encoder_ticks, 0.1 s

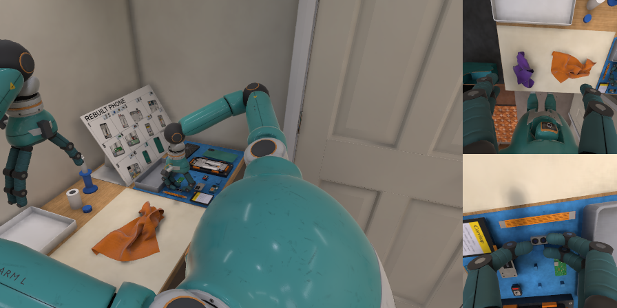R joints 101 98 -91 118 94 -69 46, 426 -365 3, 0 0 -100, 100 -8 0, 16, tips 0 -19 129, 12 17 131, -12 12 130. L joints 131 44 -60 80 -71 115 -17, 480 45 313, 0 0 -100, 0 -100 0, 126, tips 0 75 145, 12 -74 147, -12 -74 147. Torso joints 400. Base. Camera -37 379 664, 29 -81 -50, -94 -34 2
3200,3158,1018,3388,3120,1262,2575,16,0,-19,129,12,17,131,-12,12,130,3543,2554,1368,2963,1237,3353,1849,126,0,75,145,12,-74,147,-12,-74,147,400,0,0,2048

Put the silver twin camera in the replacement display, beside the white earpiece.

3205,3162,1022,3390,3126,1255,2573,13,0,-18,128,12,15,130,-12,11,130,3543,2554,1368,2964,1237,3353,1850,126,0,75,145,12,-74,147,-12,-74,147,400,0,0,2048
